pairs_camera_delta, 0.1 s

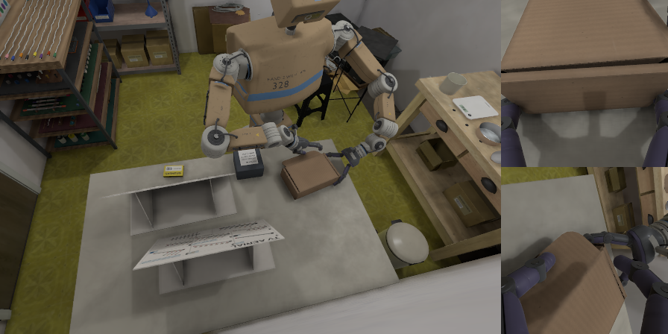R 274 -73 1102, 69 19 70, 73 -18 -66, 64, tips 0 -40 146, 0 40 147. L 358 16 1132, -81 53 25, -38 -80 46, 126, tips 0 78 144, 0 -71 147. Base. Camera 973, 6 -52 -85

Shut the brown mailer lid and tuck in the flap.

R: position x=+3 y=+12 z=+3 rotation rx=+0.0 ry=+0.1 rz=+0.0 grip=+1 thumb thumb_x=+0 thumb_y=-1 thumb_z=+0 index index_x=+0 index_y=+0 index_z=+0 | L: position x=+0 y=+0 z=+1 rotation rx=+0.0 ry=+0.1 rz=+0.2 grip=-9 thumb thumb_x=+0 thumb_y=-25 thumb_z=+7 index index_x=+0 index_y=+44 index_z=+6 | base forward=+0 left=+0 turn_left=+0.0
